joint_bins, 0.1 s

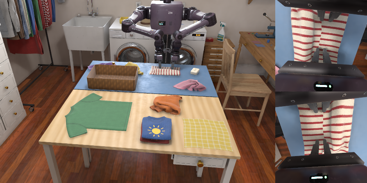R joints 80 23 -95 96 -78 -9 72, 438 -30 30, 0 8 -100, 100 0 0, 14. L joints 96 27 -115 102 -62 1 75, 443 75 30, 0 -8 -100, -100 -1 0, 12. Torso joints 704. Base. Camera 2268 -43 870, -85 -8 -51, -10 99 0

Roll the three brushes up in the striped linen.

129 128 125 127 131 130 127 33 127 127 127 127 129 127 128 28 128 128 128 128
